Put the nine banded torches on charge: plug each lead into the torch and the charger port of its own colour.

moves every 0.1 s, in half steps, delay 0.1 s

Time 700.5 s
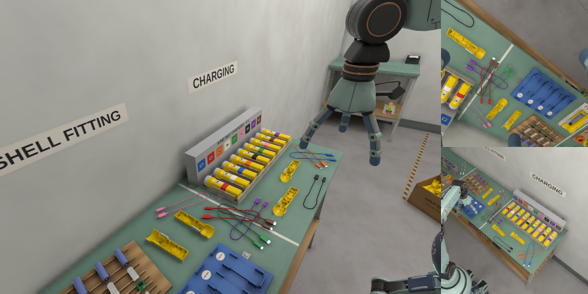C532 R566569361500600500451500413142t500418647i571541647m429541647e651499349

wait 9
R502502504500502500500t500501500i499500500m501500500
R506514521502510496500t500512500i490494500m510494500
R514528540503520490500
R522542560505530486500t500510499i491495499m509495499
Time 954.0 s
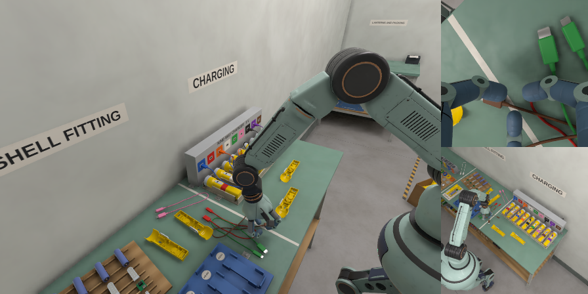C532 R530661375529596496405529514027t500483633i515509633m474515634e569533370

R495498510499472468500i499499499m507496499
R497498508501476472500t500503498i496497497m504497498
R497500506500482476500t500500499i499500500m503498500
R498500504502488484500m504498500
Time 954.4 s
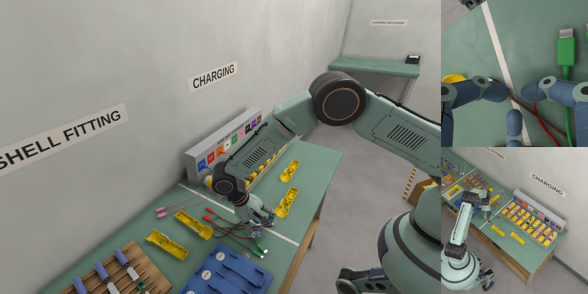C532 R529660377552585503415552495020t500484632i513507631m480511632e559547369

R500500504501492490500t500499501i502501501
Rm504498501
Rt500502499i497498498m503498498
R500500500t500500501i500501500m502499500
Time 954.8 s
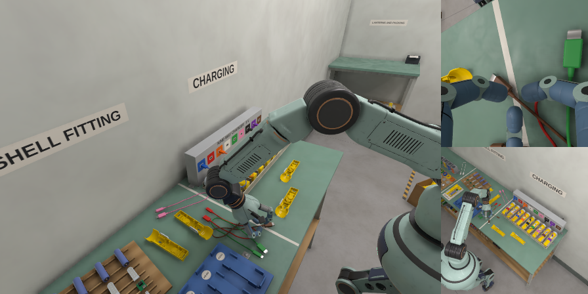C532 R529660378556583505418556492017t500484632i513508632m485509632e558549368

Rt500499500i501501500
R503504506500492502500i502501501
R507510513500482502500
R511512515500472502500
R512514517500468500500
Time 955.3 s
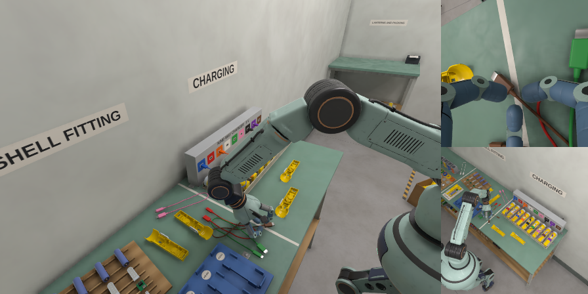C532 R530661380554583510418555484018t500483632i515509632m485509632e559548368

R509518515502478500500
R507522509502488500500
R504520504
R502516502
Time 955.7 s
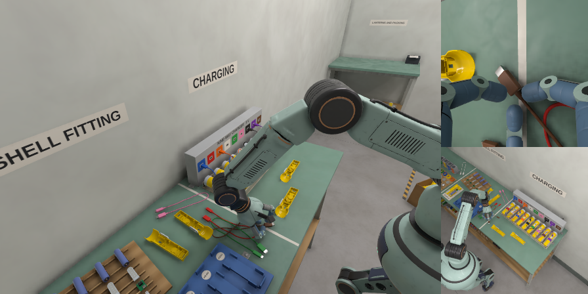C532 R532665382552583518421555473019t500483632i515509632m485509632e558549367

hold
hold
Rt500505500i496500501m504499501
hold
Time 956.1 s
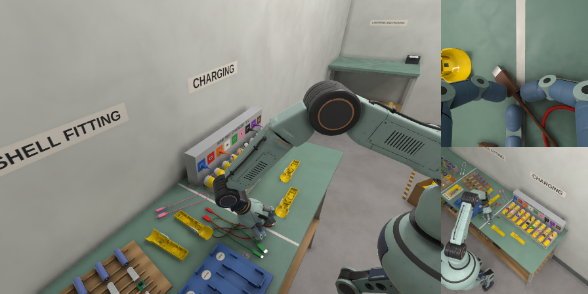C532 R532666383552584518421555473017t500483632i515507632m486507632e558549367

Rt500505500i496500500
Rt500504500i495499500m505499500
Rt500504500m505499500
Rt500502500i495499500m505499500
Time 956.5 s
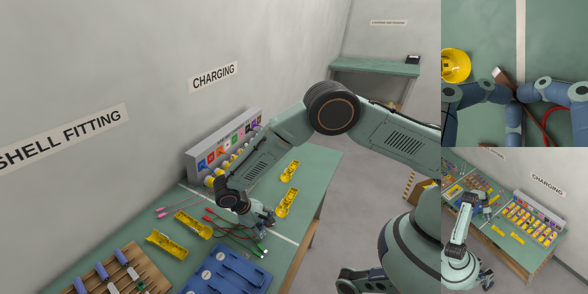C532 R532666383552584518421555473007t500489632i511504632m490505633e558549367

Ri498501499m502500498
Rt500503498i494499497m505498496
Ri494499496m505498496
R502506500500500500500t500503498m506498496
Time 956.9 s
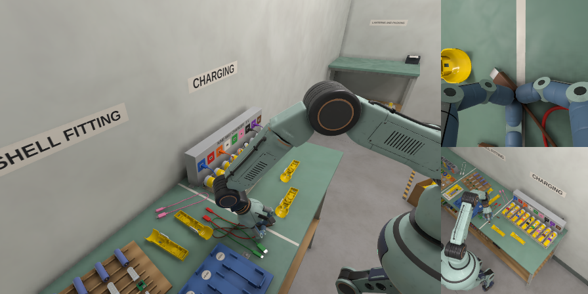C532 R532666383552583518421555473004t500491631i510504632m491504633e558550367

hold
Rt500502499i495499497
Rt500503499i494498497m506498496
Ri493498496m507497495
R502500500t500503499m508497495
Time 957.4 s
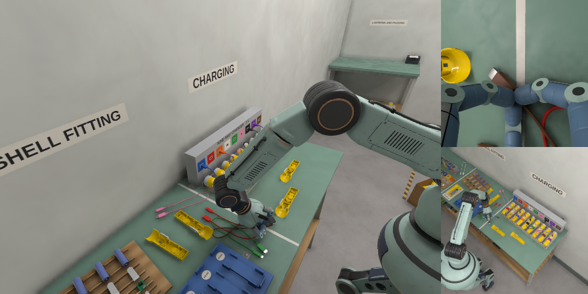C532 R532666383552584518421555473001t500492630i509503632m492503632e558549367

R502494500t500504498i492497495m509497494
R502484500t500504498i491497494m509496493
R500478500t500505498i491496494m510495493
R500474500t500505497i490495493m511495492
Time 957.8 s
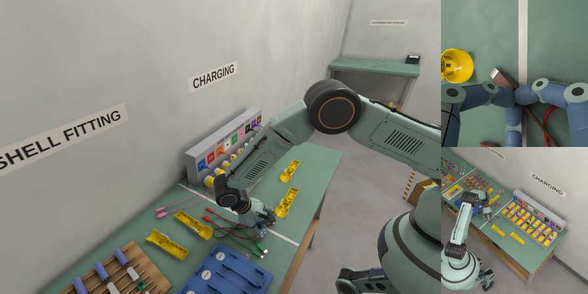C532 R532665383552584518421555473001t500493630i509504632m492503632e559548367

R500470500t500506497i489495492
R500474500t500507496i488494491m512494491
R500480500m513494490
R500488500t500508495i487493490m514493489
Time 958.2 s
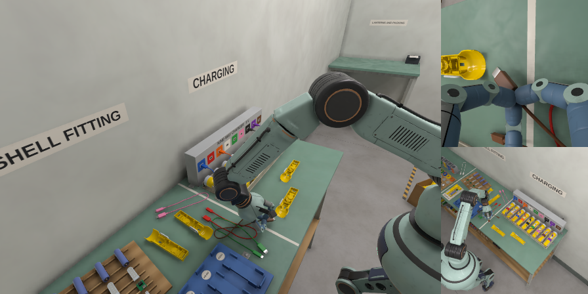C532 R532658383552584518421555473000t500494631i508504632m492504632e561544367

hold
Rt500506496i488494491m513494491
hold
R502498500
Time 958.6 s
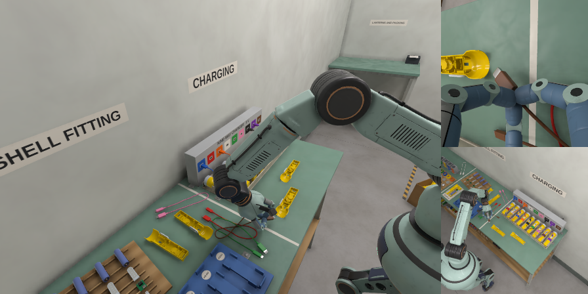C532 R532657383552584518421555473000t500494631i508504633m492504633e561543367

R512482501497494506500t500507495
R524464504495488512500m513493490
R535442507492480517500i487494490
R543426508490472521500
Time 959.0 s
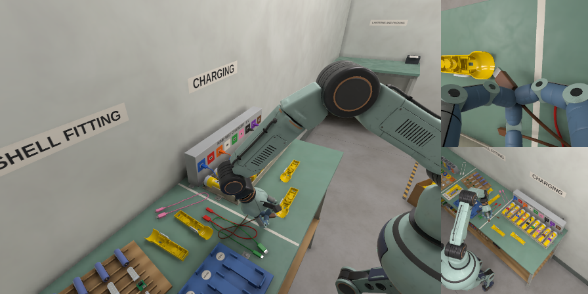C532 R535654383548586519420551468000t500494631i508504633m492504633e565537367

R547412509488462523500
R546404506486456521500t500508495i487493489m514493489
R540398502486450517500t500508494i486493488m515492488
R530396499487446513500
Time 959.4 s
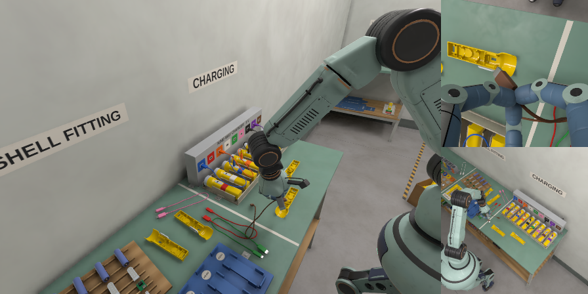C532 R544635385526594520425533443000t500494631i508504633m492504633e588514366

R523394494487444509500
R517394492489442505500
R511394493494440501500
R507392493496438500500
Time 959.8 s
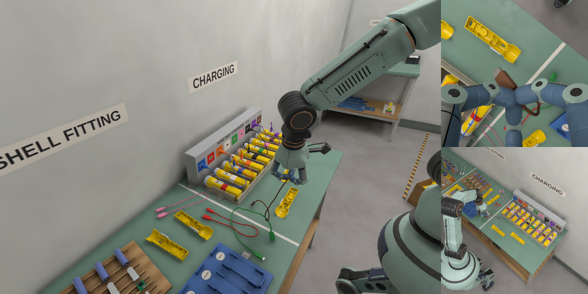C532 R549612384510598519454521414000t500494631i508504633m492504633e613500363

R503392494500440500500
R498392496504442498500
R494394497508442499500
R490396499510444499500
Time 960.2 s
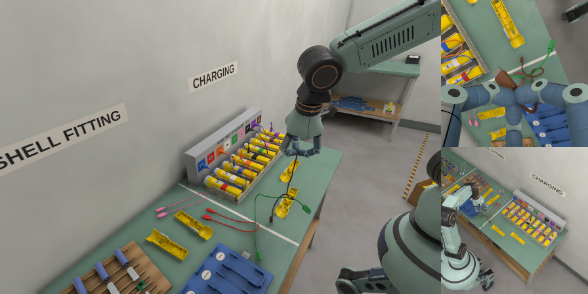C532 R550585383499598522504522402000t500494631i508504633m492504633e634496360

R488396501512450501500
R486396501514454503500
R488404501514460505500
R490412501514466505500
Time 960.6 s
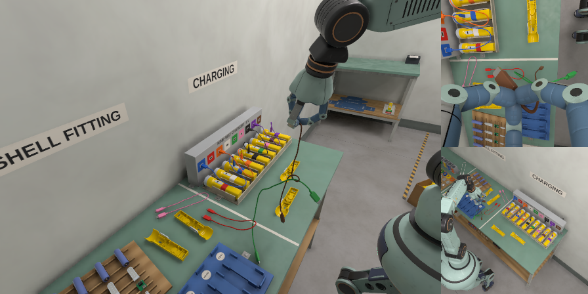C532 R547564383489596527535529411000t500494631i508504633m492504633e640496359

R492428501512476505500
R492442501510482505500
R494460499506488505500
R498474502504494502500
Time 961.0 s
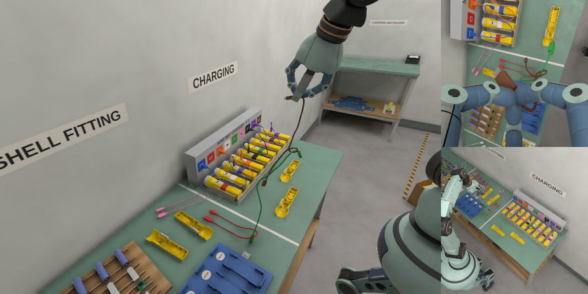C532 R545547383479592532551539423000t500494631i508504633m492504633e645496360

R500486502
R498496500
R498500500500500502500
hold
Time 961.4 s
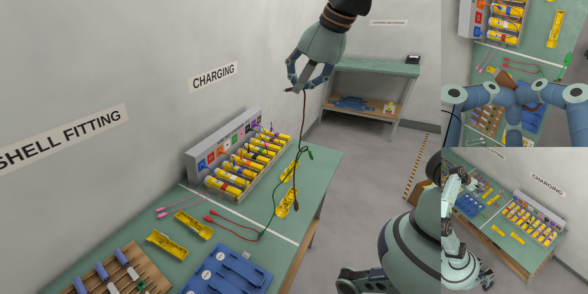C532 R544544383477591533553540425000t500494631i508504633m492504633e645496360

R502500500500500500500
hold
hold
hold
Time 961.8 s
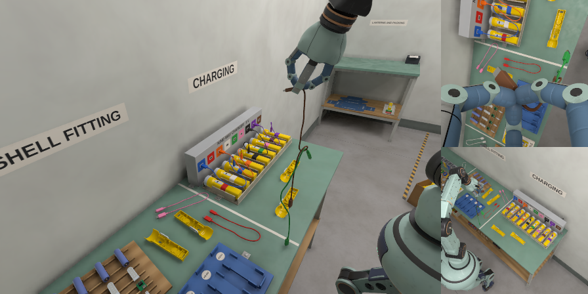C532 R544544383476591533553541426000t500494631i508504633m492504633e645496360

hold
hold
hold
hold
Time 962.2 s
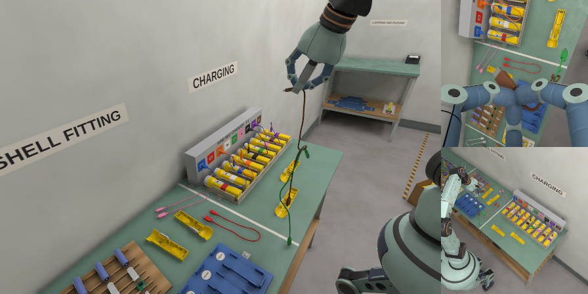C532 R544544383476591533553541425000t500494631i508504633m492504633e645496360

hold
hold
hold
hold
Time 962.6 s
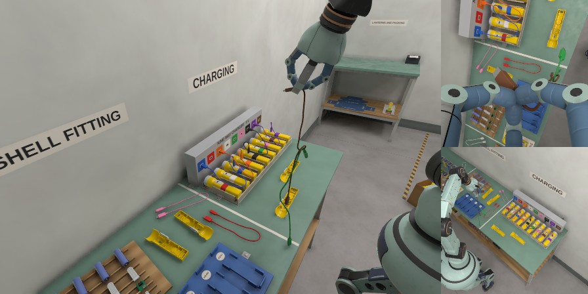C532 R544544383476591533553541425000t500494631i508504633m492504633e645496360

hold
hold
hold
hold
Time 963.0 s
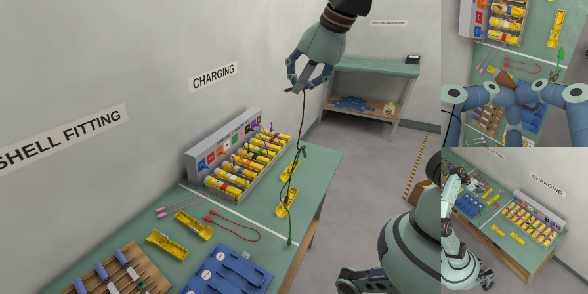C532 R544544383476591533553541425000t500494631i508504633m492504633e645496360

hold
hold
hold
hold
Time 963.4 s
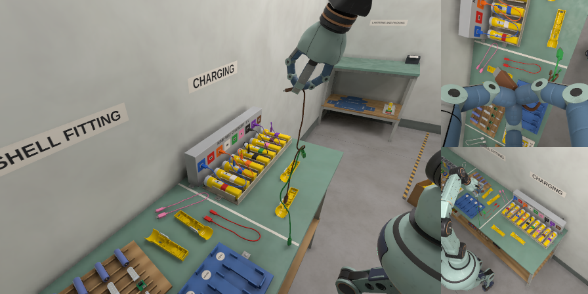C532 R544544383476591533553541425000t500494631i508504633m492504633e645496360

hold
hold
hold
hold
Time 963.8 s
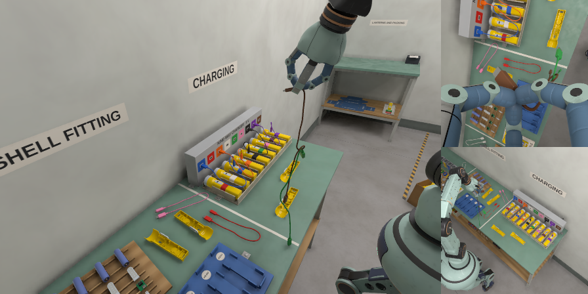C532 R544544383476591533553541425000t500494631i508504633m492504633e645496360

hold
hold
hold
hold
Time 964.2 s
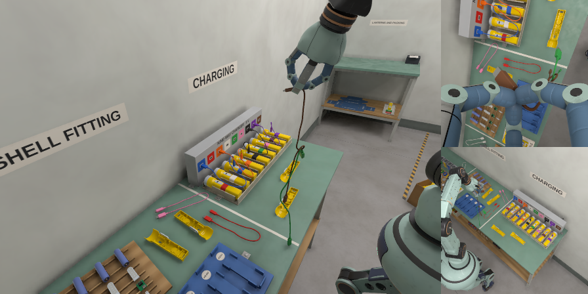C532 R544544383476591533553541425000t500494631i508504633m492504633e645496360

R507510509500502500500
R518524520500506500500
R527534529502512500500
R533540533502518502500
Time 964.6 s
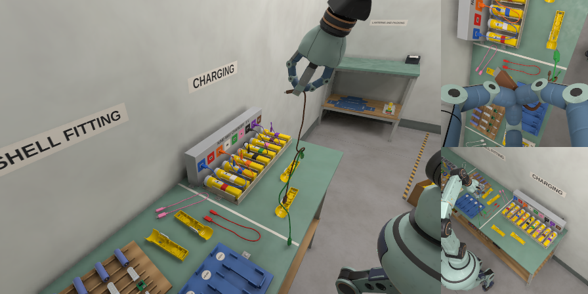C532 R546546385477591534551541424000t500494631i508504633m492504633e647496359

R536544540502522502500
R538548542504526500500
R540550544504528500500
R540550544504528502500
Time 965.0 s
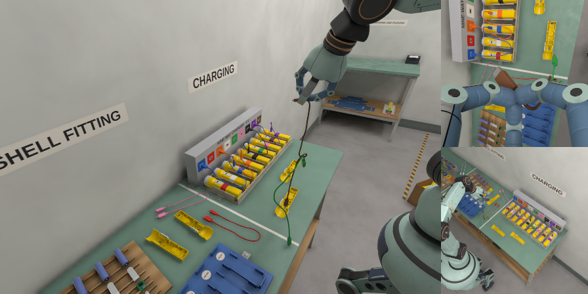C532 R554556394482590539538543418000t500494631i508504633m492504633e651496357

R540550544504528500500
R540550542504528500500
R538550542504526500500
R538550542504522500500
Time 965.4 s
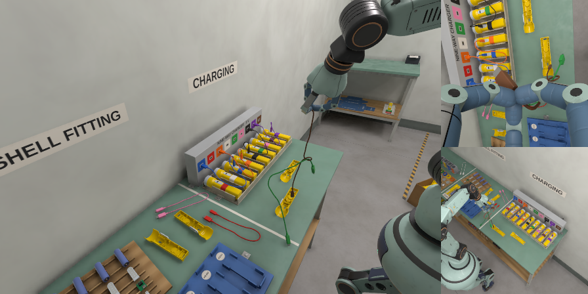C532 R563568404490589544519545413000t500494631i508504633m492504633e652496354

R538552542502518500500
R538552544502514498500
R536552542504514498500
R536554542504518500500
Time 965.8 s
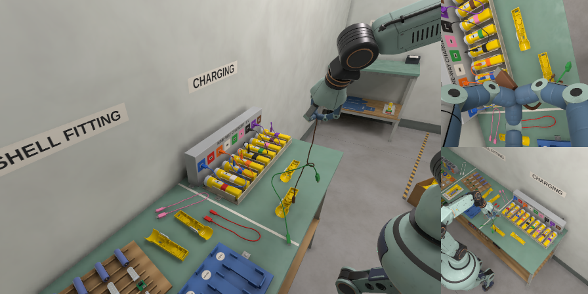C532 R572579414496588547507547412000t500494631i508504633m492504633e649496352

R536554542504520500500
R534554541504520498500
R532556541506522499500
R532556541506522501500
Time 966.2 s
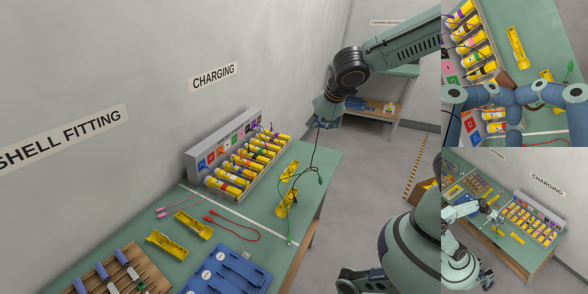C532 R581593424505587549492550414000t500494631i508504633m492504633e641495354

R534556541504524500500
R534554541504524498500
R534556541506522499500
R534554541506520499500
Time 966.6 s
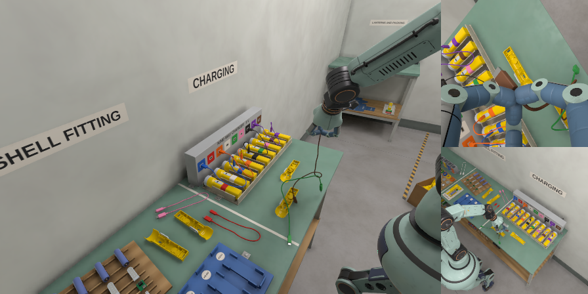C532 R588604432513585550479552417000t500494631i508504633m492504633e633496359

R536554542504520498500
R534552543504518498500
R534552545502514498500
R534550547502510500500
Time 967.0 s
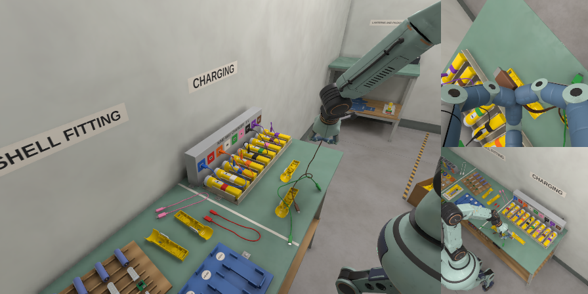C532 R596616442522583551467555423000t500494631i508504633m492503633e622499369

R535550550502510500500
R535548550500510500500
R533546549500512498500
R533544551502514500500
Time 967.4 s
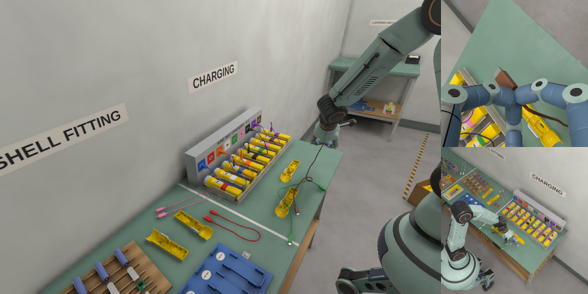C532 R603627453526583549461555426000t500494631i508504633m492503633e615504381

R535546554502516500500
R535546554500516500500
R533546553500514500500
R533544551502514500500
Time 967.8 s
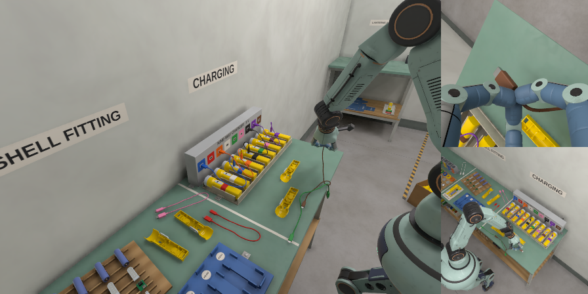C532 R611637464532583545453555431000t500494631i508504633m492503633e611511395

R532542547502512500500
R528538543500510500500
R525530537500508500500
R519524530502506500500
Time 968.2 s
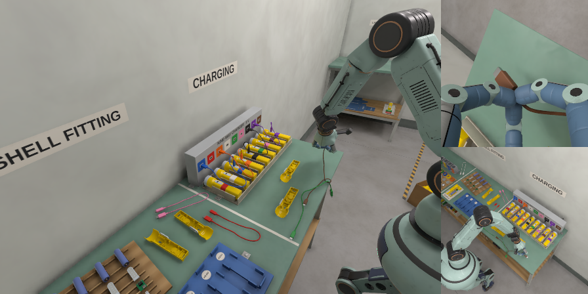C532 R619648476536583542446555437000t500494631i508504633m492504633e610521409

R512516521
R507512513
R503504506
R502500502
